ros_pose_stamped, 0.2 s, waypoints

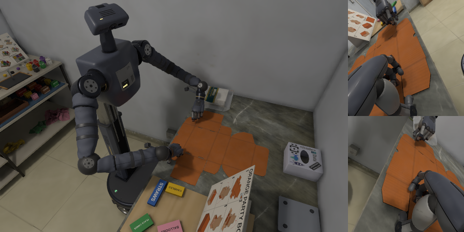R 441 -106 914, 1 12 -99, 9 99 12, 30, tips 16 16 107, 16 78 108, 6 43 74, -10 40 66, -21 39 60. L 428 236 913, 2 -12 -99, -15 98 -12, 30, tips 16 -16 107, 16 -77 107, 6 -44 74, -10 -40 66, -21 -39 60. Base. Camera 794 -743 1875, -35 66 -67, 89 45 -3
right_pose: {position: {x: 0.4409, y: -0.1062, z: 0.9139}, orientation: {x: 0.044, y: 0.997, z: 0.062, w: 0.003}}
right_gripper: {position: 0.0296}
right_thumb: {thumb_x: 0.0159, thumb_y: 0.0161, thumb_z: 0.1071}
right_index: {index_x: 0.0160, index_y: 0.0782, index_z: 0.1076}
right_middle: {middle_x: 0.0063, middle_y: 0.0432, middle_z: 0.0742}
right_ring: {ring_x: -0.0099, ring_y: 0.0401, ring_z: 0.0662}
right_little: {little_x: -0.0213, little_y: 0.0393, little_z: 0.0598}
left_pose: {position: {x: 0.4278, y: 0.2357, z: 0.9129}, orientation: {x: -0.077, y: 0.995, z: -0.061, w: 0.005}}
left_gripper: {position: 0.0297}
left_thumb: {thumb_x: 0.0159, thumb_y: -0.0160, thumb_z: 0.1069}
left_index: {index_x: 0.0161, index_y: -0.0775, index_z: 0.1070}
left_middle: {middle_x: 0.0061, middle_y: -0.0439, middle_z: 0.0745}
left_ring: {ring_x: -0.0099, ring_y: -0.0403, ring_z: 0.0660}
left_little: {little_x: -0.0213, little_y: -0.0391, little_z: 0.0600}
base: {forward: 0.0000, left: 0.0000, turn_left: 0.000}

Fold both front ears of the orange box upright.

right_pose: {position: {x: 0.4410, y: -0.1062, z: 0.9008}, orientation: {x: 0.044, y: 0.997, z: 0.062, w: 0.003}}
right_thumb: {thumb_x: 0.0161, thumb_y: 0.0162, thumb_z: 0.1071}
right_middle: {middle_x: 0.0063, middle_y: 0.0432, middle_z: 0.0735}
right_ring: {ring_x: -0.0101, ring_y: 0.0397, ring_z: 0.0657}
right_little: {little_x: -0.0210, little_y: 0.0390, little_z: 0.0592}
left_pose: {position: {x: 0.4279, y: 0.2357, z: 0.8998}, orientation: {x: -0.077, y: 0.995, z: -0.061, w: 0.005}}
left_gripper: {position: 0.0294}
left_thumb: {thumb_x: 0.0153, thumb_y: -0.0155, thumb_z: 0.1066}
left_index: {index_x: 0.0160, index_y: -0.0776, index_z: 0.1071}
left_middle: {middle_x: 0.0061, middle_y: -0.0435, middle_z: 0.0744}
left_ring: {ring_x: -0.0098, ring_y: -0.0403, ring_z: 0.0658}
left_little: {little_x: -0.0205, little_y: -0.0387, little_z: 0.0600}
